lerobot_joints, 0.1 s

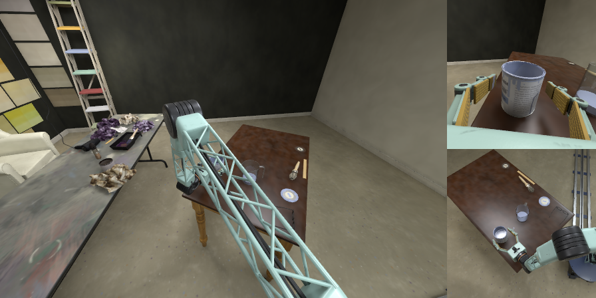R joints -21 69 101 64 -71 -9, 981 63 838, 74 -62 -25, -64 -77 0, 141. Torso joints 156. Camera 67 192 1604, 81 -17 -56, -20 -98 0
{"j1.pos": -21.2, "j2.pos": 68.7, "j3.pos": 100.9, "j4.pos": 63.8, "j5.pos": -70.7, "j6.pos": -9.3, "grip.pos": 80, "t1.pos": 155.6}

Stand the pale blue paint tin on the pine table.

{"j1.pos": -23.0, "j2.pos": 64.4, "j3.pos": 104.3, "j4.pos": 67.1, "j5.pos": -65.7, "j6.pos": -11.1, "grip.pos": 90, "t1.pos": 155.7}
